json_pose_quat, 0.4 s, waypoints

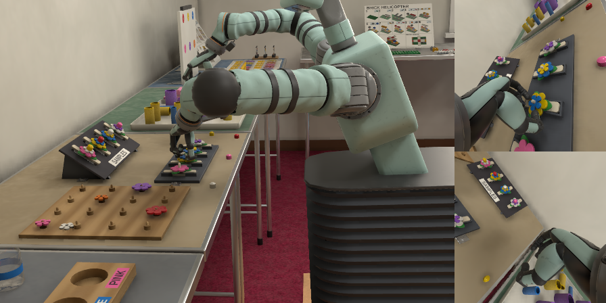R 548 -266 152, 0 0 -100, 98 18 0, 17, tips 14 18 90, 14 60 91, 6 36 62. L 535 76 26, 1 -3 -100, -74 67 -2, 15, tips 14 -20 90, 14 -59 92, 5 -36 62. Base. Camera 205 1478 453, 15 -95 -28, -99 -14 -4
{"right": {"position": [0.548, -0.266, 0.152], "rotation": [0.001, 0.642, 0.767, 0.000], "gripper": 0.017, "thumb": [0.014, 0.018, 0.090], "index": [0.014, 0.060, 0.091], "middle": [0.006, 0.036, 0.062]}, "left": {"position": [0.535, 0.076, 0.026], "rotation": [0.002, 0.404, -0.914, 0.014], "gripper": 0.015, "thumb": [0.014, -0.020, 0.090], "index": [0.014, -0.059, 0.092], "middle": [0.005, -0.036, 0.062]}, "base": [0.000, 0.000, 0.000]}

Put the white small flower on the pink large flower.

{"right": {"index": [0.014, 0.061, 0.091]}, "left": {"position": [0.536, 0.080, 0.045], "rotation": [0.002, 0.412, -0.911, 0.014], "gripper": 0.020, "thumb": [0.014, -0.017, 0.090], "index": [0.014, -0.062, 0.092], "middle": [0.005, -0.037, 0.062]}}
